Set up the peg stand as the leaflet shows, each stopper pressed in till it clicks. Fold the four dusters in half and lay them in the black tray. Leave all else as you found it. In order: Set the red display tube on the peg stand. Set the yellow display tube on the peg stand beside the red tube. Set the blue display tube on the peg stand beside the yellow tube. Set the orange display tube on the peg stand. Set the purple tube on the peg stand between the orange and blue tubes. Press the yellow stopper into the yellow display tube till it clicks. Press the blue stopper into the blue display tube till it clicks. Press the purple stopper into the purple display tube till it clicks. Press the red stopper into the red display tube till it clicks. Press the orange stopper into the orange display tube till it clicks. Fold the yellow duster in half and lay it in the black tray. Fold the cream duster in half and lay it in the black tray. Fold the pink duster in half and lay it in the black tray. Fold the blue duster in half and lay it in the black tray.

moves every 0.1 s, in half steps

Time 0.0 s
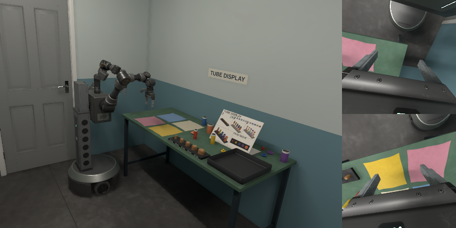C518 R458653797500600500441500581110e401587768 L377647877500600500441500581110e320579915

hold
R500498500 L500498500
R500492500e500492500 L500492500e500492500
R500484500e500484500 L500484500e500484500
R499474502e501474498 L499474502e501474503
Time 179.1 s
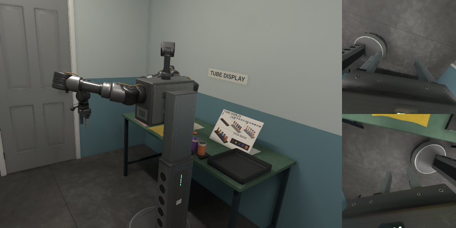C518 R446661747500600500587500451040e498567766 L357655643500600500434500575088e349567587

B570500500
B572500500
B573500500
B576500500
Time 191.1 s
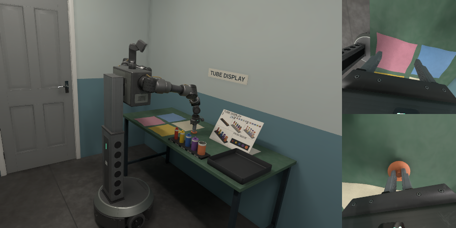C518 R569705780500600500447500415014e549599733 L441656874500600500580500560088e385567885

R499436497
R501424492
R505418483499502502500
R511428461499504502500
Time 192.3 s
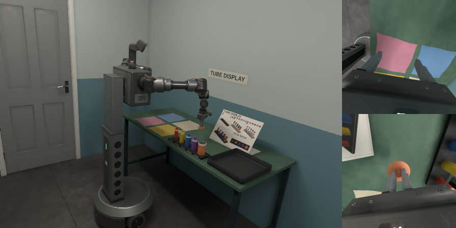C518 R580679742500600500441500419014e562579694 L441656874500600500580500560088e385567885

R528484399500506500500e501480414
R528482399500506500500
R528482399500506500500
R528482399
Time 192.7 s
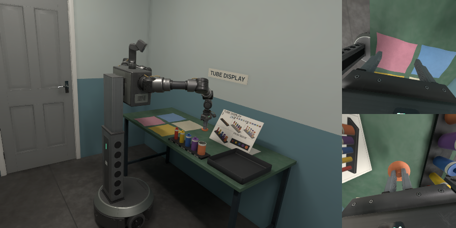C518 R586675722500600501438500422014e561575677 L441656874500600500580500560088e385567885

R528482399500504500500e486504412
R526482398498506499500
R521484401498506499500
R507486403500506500500
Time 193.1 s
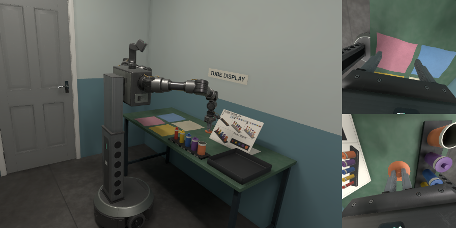C518 R590672703500600500435500424014e558575661 L441656874500600500580500560088e385567885

R492490404
R472494404500504500500
R460496408498504499500
R454498412499506502500
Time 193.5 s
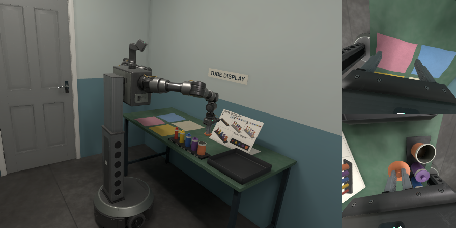C518 R585671684500600500433500426014e551576643 L441656874500600500580500560088e385567885

R456498422
R459500427499504502500
R464500435
R471504449500502500500
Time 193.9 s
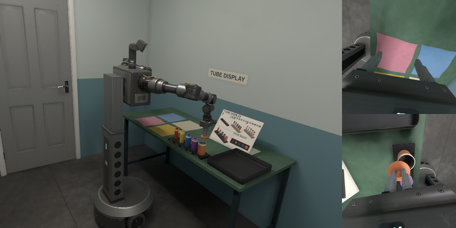C518 R577671671500600500431500428014e542579629 L441656874500600500580500560088e385567885

R478510463500502500500
R488520478
R494528489
R499528497
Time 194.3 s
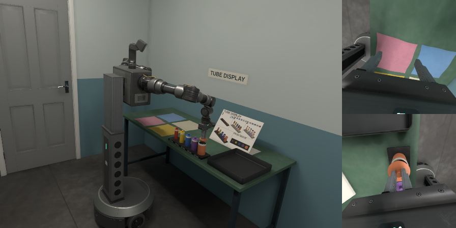C518 R575675667499600500431500428014e539581625 L441656874500600500580500560088e385567885

R500520500
R500510500
hold
hold
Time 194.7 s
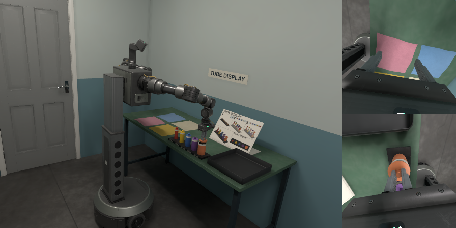C518 R575677666500600500430500428014e539582625 L441656874500600500580500560088e385567885

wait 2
R497502501
R496506500
R495508502
R495510502
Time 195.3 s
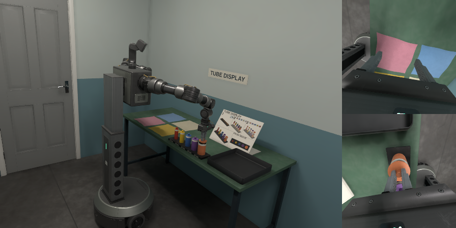C518 R574678667499600500430500428014e539582625 L441656874500600500580500560088e385567885

R497510501
R498510499
R500508500
R500508500
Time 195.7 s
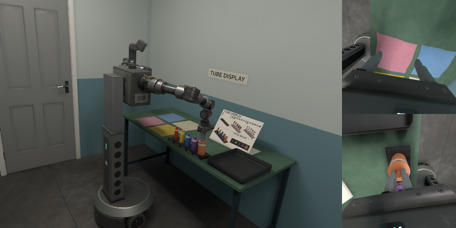C518 R574680667499600500431500428014e540582626 L441656874500600500580500560088e385567885

R500510500
R500510500e501510503
R500510500e500510500
R500510500
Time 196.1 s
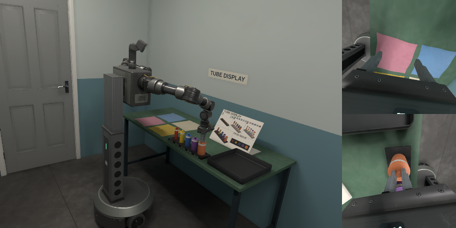C518 R574682667499600500430500428014e540584626 L441656874500600500580500560088e385567885

R500510500
R500500500
hold
hold
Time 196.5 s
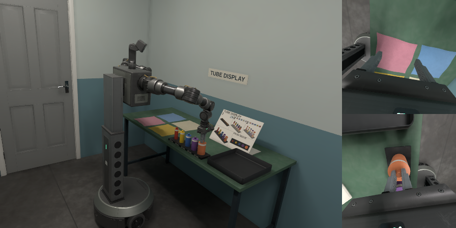C518 R574682667500600500430500428014e540584626 L441656874500600500580500560088e385567885

hold
hold
hold
hold
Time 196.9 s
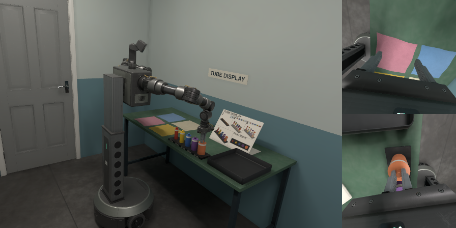C518 R574682667499600500430500428014e540584626 L441656874500600500580500560088e385567885

R500500500
R500502500
R498506499
R498512499
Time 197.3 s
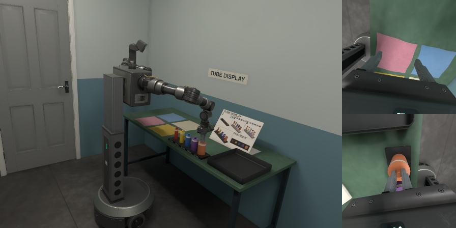C518 R574682667500600500430500428014e540584626 L441656874500600500580500560088e385567885

R500516500
R500518500500500500500
R500520500
R500522500
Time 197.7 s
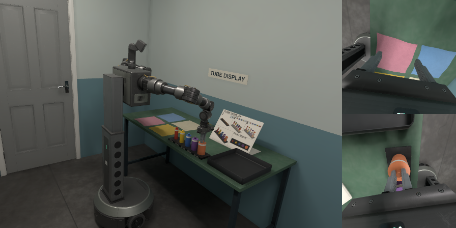C518 R574682667501600500430500428014e540584626 L441656874500600500580500560088e385567885

hold
R499522497
R499524497
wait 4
R501518498501500503532 L505500498500500500496
R501512498
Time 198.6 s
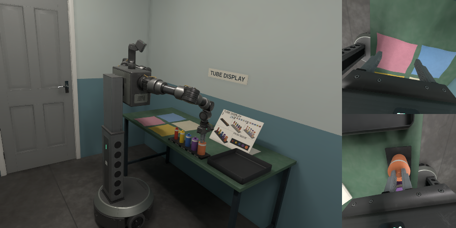C518 R574682667501600500430500428014e540584626 L441656874500600500580500560088e385567885

R501504498 L504498500500500500496
R496498494 L504498500500500500496
R498486495 L505502493
R498470499 L508506486500500500496
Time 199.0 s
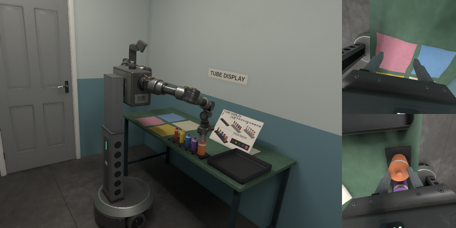C518 R574682667500600500431500428046e539584626 L442656873501600500580500560080e385568885

R499452502 L514512477
R498444506 L520516472500500500496
R492442519 L526520463
R481450535500502500500 L531522456500500500496
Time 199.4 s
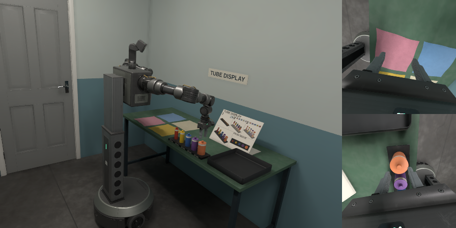C518 R573673667500600500430500428046e538582624 L444658869500600500580500560072e391568885

R468468558 L532524453
R457486578500504500500 L534526453500498500496
R454498587 L534526453
R452502591499504502500e543484559 L534526453500500500496e564508492
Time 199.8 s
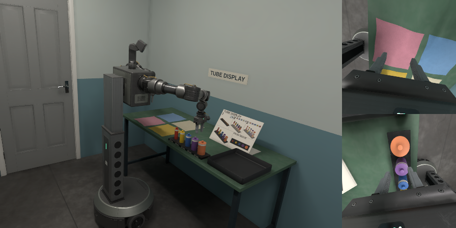C518 R567667679501600500429501430046e542580629 L451663860500600500579500561064e403571885

R452502591e545482568 L535524452500500500500e565506490
R453502589500502500500e545484575 L532524453500500500496
R451502588500502500500e544490578 L532524453
R450500590502504501500e541492586 L532524453500500500496
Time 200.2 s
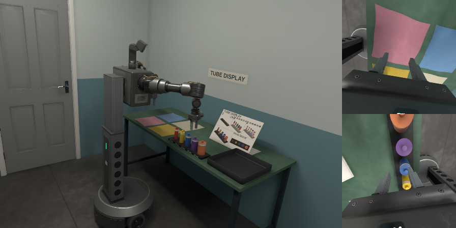C518 R557668699501600500428500431046e551577643 L458668849500600500579500561056e415573883

R452500591e538490591 L534524453
R452500591502504501500 L532526453500498500496
R450502590 L533526451
R450500590500504500500 L535524452
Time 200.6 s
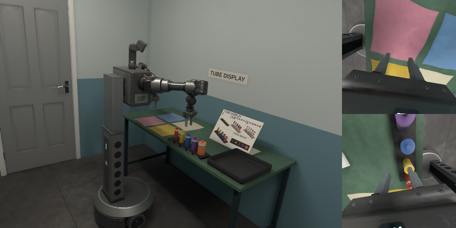C518 R548668715500600500426500433046e559576662 L464673841500600500579500561048e428577879

R453500589 L534524453
R452500591500504500500e514484618 L532524453
R452502591e506474622 L532524453
R452502591500504500500e501480619 L532524453498500499497
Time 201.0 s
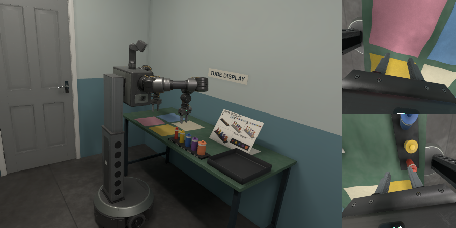C518 R538668734501600500424500435046e562573685 L471678831500600500579500562048e439581873

R451508588e496498611 L532526453
R451516582501504503500e489510601 L532528455
R453530578e483526599 L532530455
R454542574500502500500 L532532455
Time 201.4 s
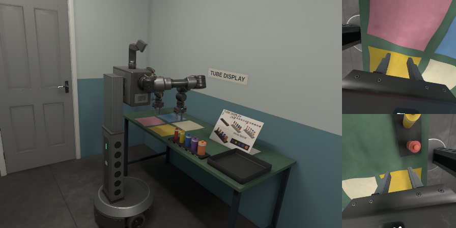C518 R529671751500600500423500436046e560574707 L478683822500600499579501562045e448586866

R453554572500502500500 L529536456
R456556571 L526538459
R459562563502504501500 L521542465
R465566553 L518544473
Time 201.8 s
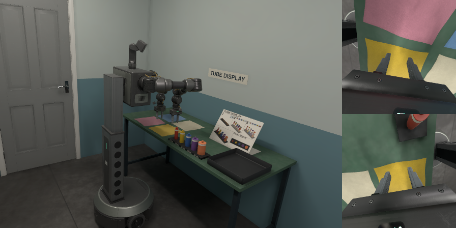C518 R520682765500600499422499437046e555585724 L483691814500600499579501562045e455593859

R477572534 L515546480e519532475
R488572519 L508546486
R495570507 L502544494
R499562502501500498500 L501538498
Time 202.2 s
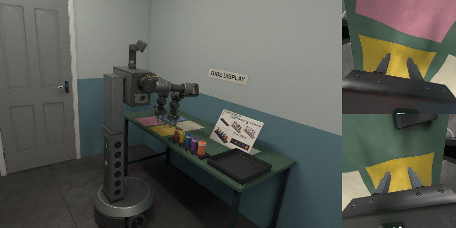C518 R517696770500600500421499438046e551596730 L485700811500600499579501562045e458599856

R500554500 L499532502
R500544500 L498528499
R500532500 L500520500
R500524500 L500514500
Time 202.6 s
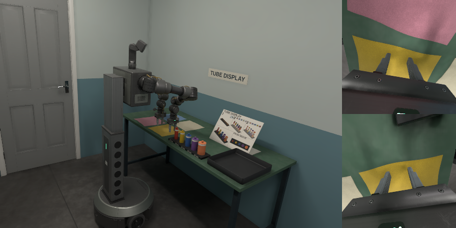C518 R517705770500600500421500438046e550603730 L485706811500600499579501562045e457604855

L500508500
hold
hold
hold
hold
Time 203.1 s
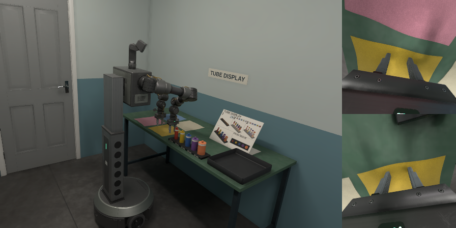C518 R517707770500600500421500438046e549605730 L485707811500600499579500562045e457605855

hold
hold
hold
L501498498
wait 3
R500502500 L500502500
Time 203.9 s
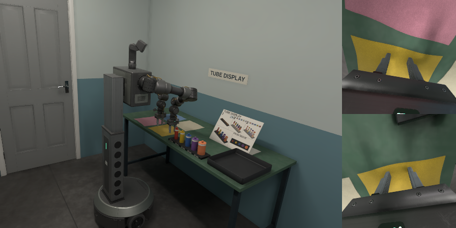C518 R517707770500600500421500438046e549604730 L485707811500600499579500562045e458605854

R500508500 L497508501
R500516500 L497516501
R499520502 L497520503
R499518502 L497520503
